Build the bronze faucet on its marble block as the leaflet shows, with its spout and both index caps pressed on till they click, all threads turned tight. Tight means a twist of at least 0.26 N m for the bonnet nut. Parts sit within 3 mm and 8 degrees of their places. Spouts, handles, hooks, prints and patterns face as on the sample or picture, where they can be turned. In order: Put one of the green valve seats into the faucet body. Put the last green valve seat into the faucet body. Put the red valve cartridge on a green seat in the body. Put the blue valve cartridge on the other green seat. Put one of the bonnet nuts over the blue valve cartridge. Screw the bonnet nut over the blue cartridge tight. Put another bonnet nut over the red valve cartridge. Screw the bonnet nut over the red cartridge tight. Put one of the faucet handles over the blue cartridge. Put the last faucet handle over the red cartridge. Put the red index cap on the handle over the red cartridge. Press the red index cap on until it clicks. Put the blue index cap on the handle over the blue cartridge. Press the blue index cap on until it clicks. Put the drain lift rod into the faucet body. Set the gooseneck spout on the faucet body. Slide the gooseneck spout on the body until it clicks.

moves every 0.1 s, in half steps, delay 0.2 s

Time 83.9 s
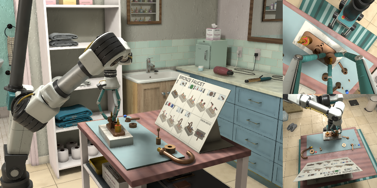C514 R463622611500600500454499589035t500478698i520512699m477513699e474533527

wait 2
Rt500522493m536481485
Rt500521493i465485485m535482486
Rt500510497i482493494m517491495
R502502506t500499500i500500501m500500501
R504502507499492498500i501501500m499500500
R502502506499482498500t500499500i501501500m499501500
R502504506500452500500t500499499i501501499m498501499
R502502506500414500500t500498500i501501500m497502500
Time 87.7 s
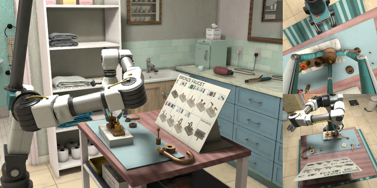C514 R463622612500600500542500591049t500469699i527516699m473516699e494573532

R501504504500498500500
hold
hold
R500502503500502500500t500502500i497498500m502498500
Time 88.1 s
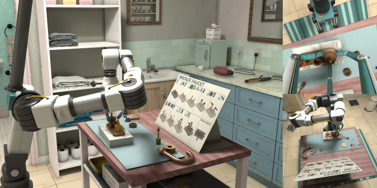C514 R463622612500600500535500594049t500469699i527516699m473516699e494574533

R501502502500504500500t500504500i496498500m503498500
R503502503500512500500i496498500m503498500
R503502503500526500500t500504500i496498500m503498500e495480488
R501502504500562500500t500504500i496498500m503498500
R500502503500598500500i499500500m503498500
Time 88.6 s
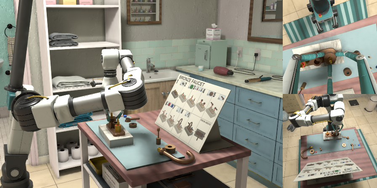C514 R463622612500600500537500593042t500473699i523514699m476514699e494574532

R500502503500622500500t500506499i491496498m508495498e491466486
R500504506498632501500t500522493i469483488m529482489
R500502506500636500500t500536485i452473475m546472476e489458483
R500502506500638500500t500529489i460478481m538477482
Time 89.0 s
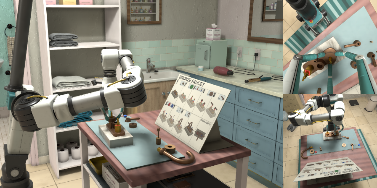C514 R463622612500600500569500573039t500475699i523513700m477514700e493571531

R501502504500638500500
R502504506501636502500t500531488i456475477m543475478e486458483
R502504506501636502500t500527490i461478481m538477482
R501502504500638500500m539478482
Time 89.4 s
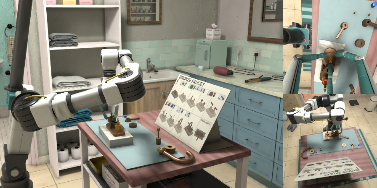C514 R463622612500600500600500492035t500478698i521512699m479513699e492566531

R501504504498638501500t500529489i459476480m542477480
R504504505498638501500e486460483
R503504503500636500500t500528490i459478481m540477481
R503502503500636500500t500531488i456476478m543474478
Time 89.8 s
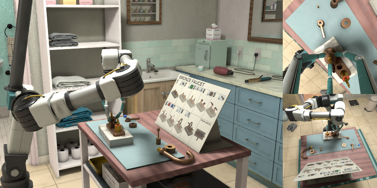C514 R463622613500600500564500423035t500478698i521512699m479513699e490561530

R503504503500636500500t500530488i457477479m542475479e480456480
R503504503501638502500t500527490i461479482m538478482
R503504503501638502500t500529489i458478480m541476480
R503504503500634500500t500528490i459478481m540477481e478456480
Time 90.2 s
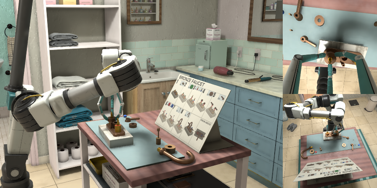C514 R463622613500600499490499400034t500478698i521512699m479513699e488555529

R503504503500614500500t500531488i456476478m543475478
R501502504500592500500t500535486i451473474m548472474
R500502503500576500500i452474475m547473475
R501504504500568500500i451474474m548472474
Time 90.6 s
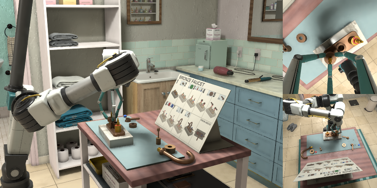C514 R464622612500600500424500435034t500478698i521512699m479513699e485549528

R500504503500566500500t500534486i452475475m547473475e481470484
R500504503502566499500t500535485i450475473m547471474
R501502502502566499500t500540483i444474469m549467470
R500502503500564500500i444477470
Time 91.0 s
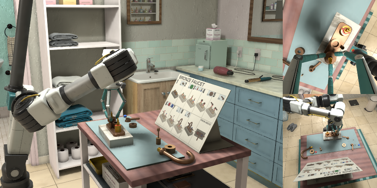C514 R464622612500600500404499472034t500478698i522510699m481515699e483546528

R500504503500552500500t500539483i442480470m547462470
R500502503500540500500i440484469m543458470
R501502502500528500500i439486469m541456470
R501502502500498500500
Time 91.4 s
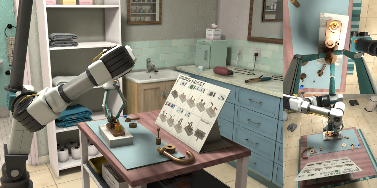C514 R464622612500600500400500505034t500479697i524504698m485519698e481543527

R500502503500490500500i438488470m541454470
hold
Ri438488469m541454469
R501504504
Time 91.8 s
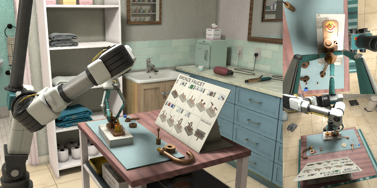C514 R464622612500600500401500514034t500479697i523506698m484518698e481543527

hold
R502504506500506500500
R502504506500512500500t501538484i440486470m544455469
R502504506500516500500
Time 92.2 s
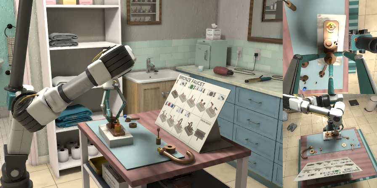C514 R464622612500600500401500512034t500478697i521509698m480516699e481543527

R502502506500514500500t501538484i440487470m543454469
R503504503500498500500
Rt501538484i439488469
hold
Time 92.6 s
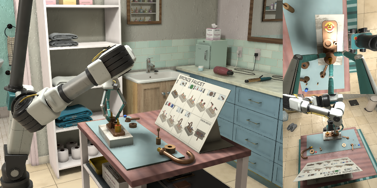C514 R464622612500600500402500518034t500479697i522509698m479514699e481543527

R501504504
hold
Rt501525491i458488482m534475483
Rt500506499i489498498m508493498
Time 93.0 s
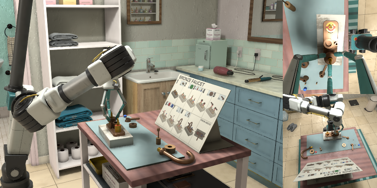C514 R464622612500600500401500514034t500479697i521510698m478513699e482543527

Rt500499500i500501500m499500500
Rt500499500i501501500m498499500
Rt500499500i500502500m498499500
Rt500498500i500502500m498500500
Rt500497500i501503500m497501500
Rt500497500
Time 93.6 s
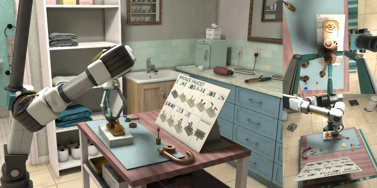C514 R464622612500600500401500515039t500476698i524510699m476514699e481543527

Rt500499500m499500500
Rt500499500i502502500
Rt500497501i502502500
Ri502502500m499500500
Rt500497501i501502500m499501500
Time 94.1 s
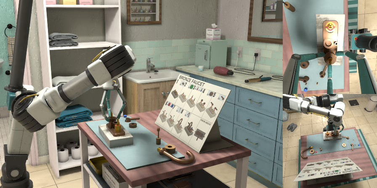C514 R464623612500600500401500515045t500473698i526513699m474515699e481543527

Rt500498501
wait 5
R501502502
hold
hold
R503504503
hold
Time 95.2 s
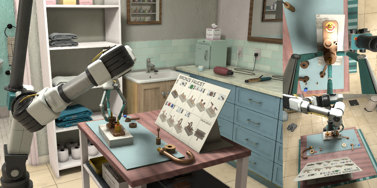C514 R464623612500600500401500515050t500469699i527516699m473516699e481543527

hold
R501486504t500497500i502501500m498501500
R502466506500496500500
R513440518500476500500t500498500
R527430532500454500500
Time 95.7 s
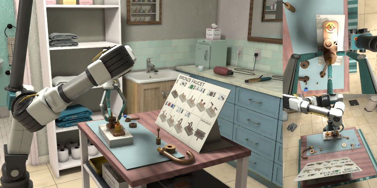C514 R464621612500600500401500515052t500467699i528516699m472516699e481543527

R549450558498434501500
R567482579498424501500e508510556
R578520592500418500500
R579544593500416500500
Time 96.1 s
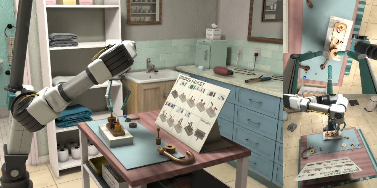C514 R468612616500600500400500494054t500466699i529517699m471517699e481542530

R574566584502416499500
R567582577502418499500
R555594561502422499500
R539598546502430499500
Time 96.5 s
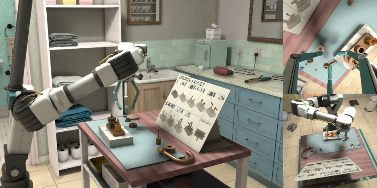C514 R482618632499600499418499443054t500466699i529517699m471517699e485550544

R523586527502452499500
R512566514
R505540506
hold
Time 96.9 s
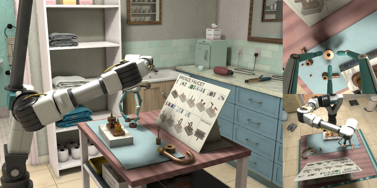C514 R488633639499600499443499418054t500466699i529517699m471517699e489561552

hold
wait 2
R501504507500496500500
R501506510500490500500
R499510511500486500500
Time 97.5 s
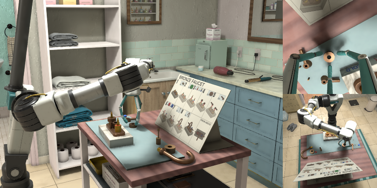C514 R488637639500600500445500417054t500466699i529517699m471517699e489563552

R499516508500486500500e498488494
R500520506
R501524504
hold
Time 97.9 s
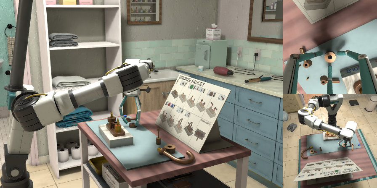C514 R488637640500600500450500414054t500466699i529517699m471517699e489564553

hold
hold
hold
Rt500505500i496498500m504498500
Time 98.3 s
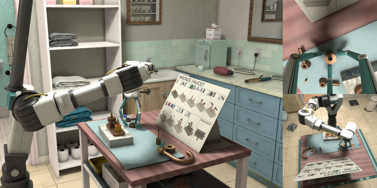C514 R488640640500600500452500412054t500466699i529517699m471517699e490564553

hold
Rt500505500
Rt500505500i496498500m504498500
Rt500505500m504498500
Rt500505500i497498500
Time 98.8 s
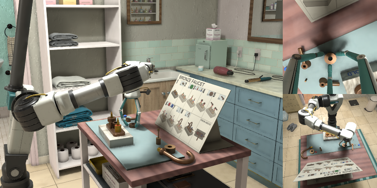C514 R488640640500600500452500412047t500471699i526515699m474515699e490564553

Rt500505500i501500500m499500500
Rt500505499i494497499m506496499
Rt500514496i480489494m520488494
Rt500523491i468481487m533481487
Rt500526490i465480485m535480485
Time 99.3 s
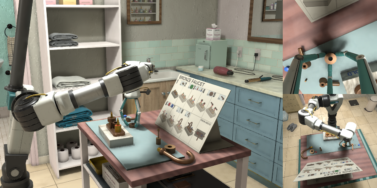C514 R488640640500600500452500412038t500477700i523514699m477514699e490564553

Ri465482485
Rt500523492m535480485
hold
Ri465483486
hold
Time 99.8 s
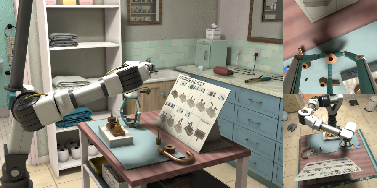C514 R488640640500600500452500412035t500480698i522512699m478513699e490564553

R501502502
R501490502
R500472497500496500500
R494450481500480500500i465483485m536481484
R488436461500462500500
R481434437497442500500
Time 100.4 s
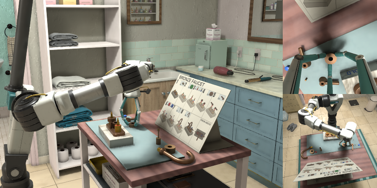C514 R488639640500600500452500412035t500480698i522512699m478513699e489564552

R478438422498430501500t500522492i464484485
R476444413498422501500
R473446410498420501500m535481485
R472446408498420501500e493480401
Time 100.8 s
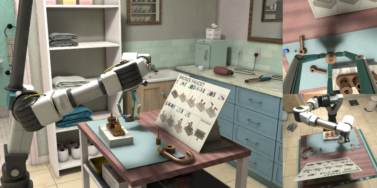C514 R485628630500600500479500402035t500480698i522512699m478513699e489559543

R472446408498420501500e488480400
R472446408498420501500
R472448408498420501500t500521493i464484485m536482485
R473448410498420501500
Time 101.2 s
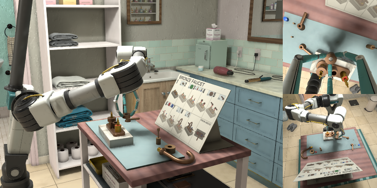C514 R481619616500600500520500402035t500480698i521513699m478513699e489558528

R473452410498422501500
R476472419498430501500
R480500430498440501500e482510423
R488524455498462501500t500520493i463484485m537483484e488514442
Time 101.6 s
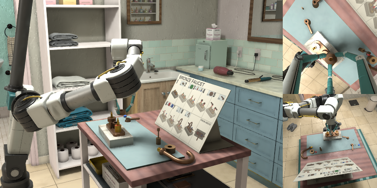C514 R476610600500600500562500422035t500480698i521513699m478514699e487558514

R494534481498480501500
R499528498
R501518504i464485485
hold
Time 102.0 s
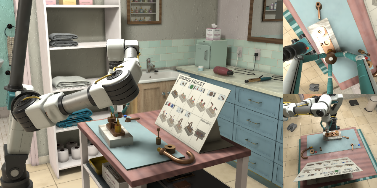C514 R472610589500600500584500446035t500480698i521513699m478514699e486561506

hold
hold
R500504506495500497500
R496508508492500494500
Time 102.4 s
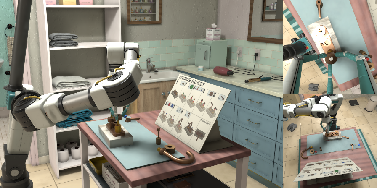C514 R472612589500600500584500446035t500481697i521514699m478514699e486562506

R496514508492500494500t500519494i463485485m537483484
R498520507
R501524504
R503526503
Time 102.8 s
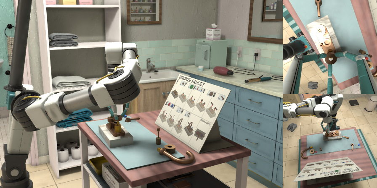C514 R471613589503600496584496447035t500480698i521514699m478514699e487561508

R503528503
R503526503
R501518504
R501510504
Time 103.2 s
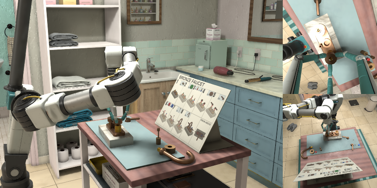C514 R471617589503600496584495446035t500481698i521514699m478514699e487563508

Rt500518495i463486485m538484484
hold
hold
hold
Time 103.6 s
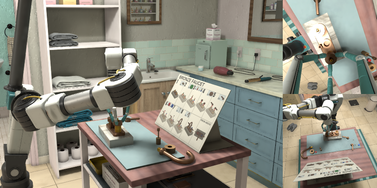C514 R471619589503600496584495446035t500480698i521514699m478514699e487564508

R501504502
R501508502
R503510503
R503512503
R501512504
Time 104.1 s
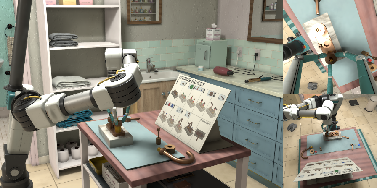C514 R472619589503600496584495446035t500480698i521514699m478514699e487564508

R501512504t500517495m539484483
R501510504
R503508503
hold
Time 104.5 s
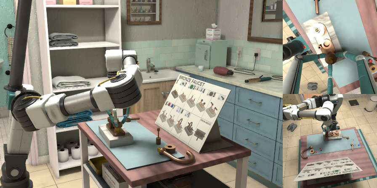C514 R472621589503600496584495446035t500480698i521514699m478514699e488565508

hold
R501504502505512503500
R501504502508528506500e488498461
R504504502508566504500
R504504505504602502500t500516496
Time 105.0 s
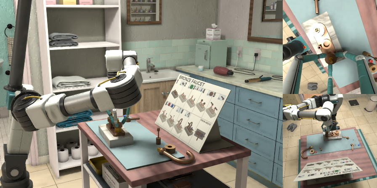C514 R472621589503600496584496445035t500480698i521514699m478514699e488565508

R505504506503628500500i461488485e482474476
R507504505500634500500e482470479
R505504503500612500500e483474477
R504504505500582500500
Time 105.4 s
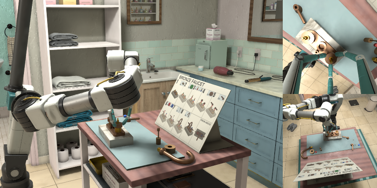C514 R472621589500600499548499412035t500480698i522513699m479515698e486564505

R504504505502560499500
R503504503502550499500
R503504503500548500500i460489484m537483484
R503504503500552500500
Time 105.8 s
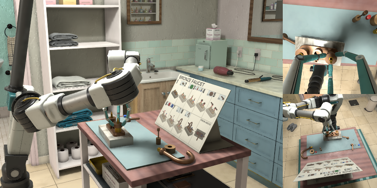C514 R472621589500600499495499400035t500480699i522513699m479515698e485561504

R504504502500578500500e483478480
R506504500500606500500
R504504499500628500500
R504504499500638500500e475466477
